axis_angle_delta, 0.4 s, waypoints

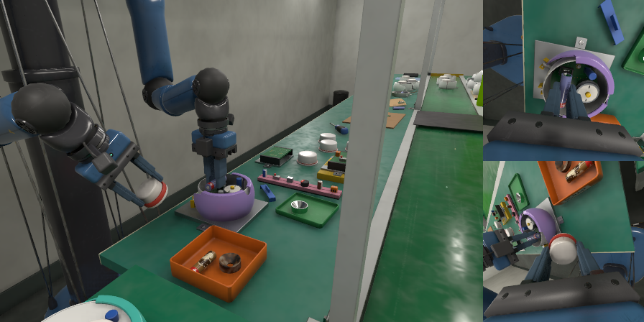R 352 -96 123, 20 58 -79, -16 -78 -61, 49. L 395 76 78, 0 0 -100, 100 -1 0, 17. Base. Camera 798 -455 383, -49 79 -36, 85 52 -2

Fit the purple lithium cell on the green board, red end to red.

right position: 0.0 0.0 0.0; gripper: 4.1
left position: 0.0 0.0 -0.8; rotation: -0.01 -0.23 0.97 0.2; gripper: 0.0
base: 0.0 0.0 0.0
